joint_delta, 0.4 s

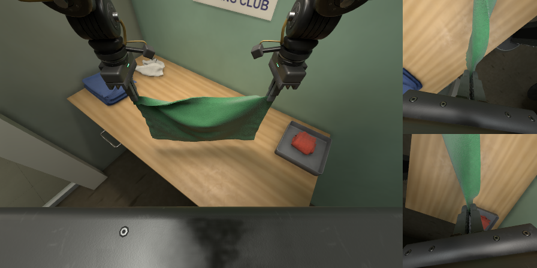R joints 128 30 -117 115 -70 27 -98, 475 -223 1204, 0 0 -100, 100 0 0, 6. L joints 128 29 -116 115 -71 27 -97, 476 214 1204, 0 0 -100, -100 0 0, 4. Torso joints 850. Base. Head 0 57. Camera 120 0 1533, 54 0 -84, 0 -100 0

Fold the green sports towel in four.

R495513497516502488503501 L495511497515502488502497 B500500500
